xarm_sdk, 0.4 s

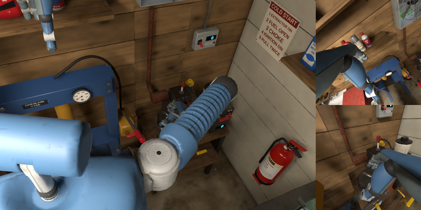R 636 -653 93, 42 39 -82, 68 -73 0, 124, tips 26 0 198, 42 149 200, 11 150 200, -19 65 106. L 499 -97 938, 0 0 -100, -100 0 0, 154, tips 26 17 196, 37 -167 199, 7 -168 200, -22 -168 194. Camera -305 -114 1438, 59 -29 -76, -38 -92 6
right.set_servo_cartesian([636.3, -652.6, 93.2, -179.7, -34.9, 42.7])
right.set_gripper_position(687)
right.move_thumb(26.3, -0.5, 198.2)
right.move_index(41.9, 149.4, 199.8)
right.move_middle(11.3, 149.7, 199.8)
right.move_ring(-18.5, 64.6, 106.1)
left.set_servo_cartesian([498.9, -97.5, 938.3, 180.0, 0.0, -89.9])
left.set_gripper_position(850)
left.move_thumb(26.4, 17.3, 196.4)
left.move_index(37.1, -167.0, 198.5)
left.move_middle(7.1, -167.7, 199.6)
left.move_ring(-22.1, -168.5, 193.7)

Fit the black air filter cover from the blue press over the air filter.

right.set_servo_cartesian([636.1, -656.2, 93.3, -180.3, -35.1, 58.9])
right.move_thumb(26.3, -0.4, 198.2)
right.move_index(41.9, 149.5, 199.8)
right.move_ring(-18.5, 64.6, 105.9)
left.set_servo_cartesian([499.7, -96.3, 938.2, 179.9, 0.1, -89.9])
